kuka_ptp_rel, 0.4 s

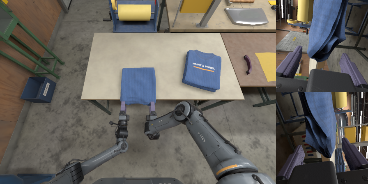R joints 54 -1 -148 75 -54 -107 113, 419 -107 -4, 99 0 -14, 14 0 99, 84. L joints -3 16 -65 74 63 3 -61, 420 109 1, 99 0 -14, -14 0 -99, 84. Torso joints 528. Base. Head 0 69. Camera 216 0 815, 36 0 -93, 0 -100 0

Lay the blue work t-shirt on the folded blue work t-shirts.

R: PTP_REL {A1 -1.51, A2 -2.82, A3 0.72, A4 -7.84, A5 -15.72, A6 3.44, A7 14.99}
L: PTP_REL {A1 2.43, A2 -0.92, A3 1.05, A4 -2.19, A5 -2.08, A6 -0.88, A7 0.84}
